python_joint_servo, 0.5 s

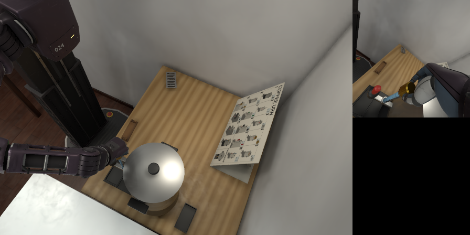R joints 98 56 -122 95 132 -48 -75, 457 -191 331, 0 -1 -100, 1 100 -1, 13, tips 11 21 105, 12 57 105, 6 36 58, -9 34 53, -18 33 47. Torso joints 856. Base. Camera 748 -351 1152, -21 42 -88, 85 53 5
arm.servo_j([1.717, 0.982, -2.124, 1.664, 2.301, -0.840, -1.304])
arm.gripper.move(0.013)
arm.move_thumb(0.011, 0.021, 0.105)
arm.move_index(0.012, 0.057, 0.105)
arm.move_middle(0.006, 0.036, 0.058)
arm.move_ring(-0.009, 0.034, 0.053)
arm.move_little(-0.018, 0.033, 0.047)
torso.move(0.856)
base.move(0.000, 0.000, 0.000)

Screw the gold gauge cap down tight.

arm.servo_j([1.945, 1.059, -2.417, 1.993, 1.456, -0.387, 0.100])
arm.gripper.move(0.001)
arm.move_thumb(0.015, 0.041, 0.099)
arm.move_index(0.016, 0.036, 0.098)
arm.move_middle(0.006, 0.036, 0.054)
arm.move_ring(-0.008, 0.034, 0.049)
arm.move_little(-0.018, 0.034, 0.044)
torso.move(0.854)
